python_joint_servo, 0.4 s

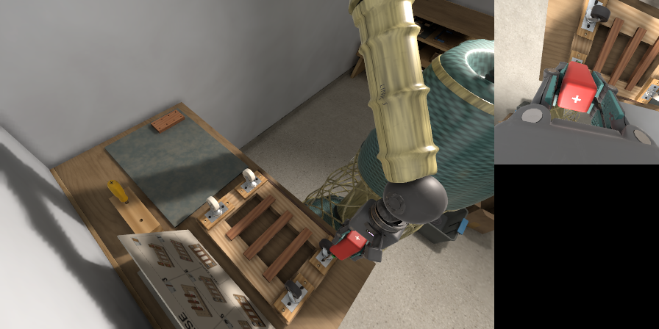R joints 138 2 62 116 -50 -53 63, 481 199 1099, 3 2 -100, 44 -90 -1, 42. Torso joints 667. Base. Camera 821 259 1652, -25 -52 -81, -94 33 8
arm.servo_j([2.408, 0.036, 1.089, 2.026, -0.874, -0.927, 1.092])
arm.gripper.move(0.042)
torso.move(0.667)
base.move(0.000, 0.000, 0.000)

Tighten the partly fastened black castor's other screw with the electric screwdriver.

arm.servo_j([2.409, 0.031, 1.078, 2.032, -0.877, -0.911, 1.116])
arm.gripper.move(0.001)
